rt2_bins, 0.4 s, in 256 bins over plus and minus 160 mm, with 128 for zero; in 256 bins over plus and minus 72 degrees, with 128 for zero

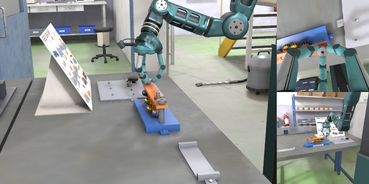R 481 -116 101, 0 0 -100, -89 -46 0, 23, tips 0 -21 152, 17 10 151, -16 9 151. Camera 1051 1047 429, -40 -87 -28, -91 42 -2

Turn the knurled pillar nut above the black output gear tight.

0 129 128 128 128 128 73 243 128 130 127 126 127 126 130 127 127
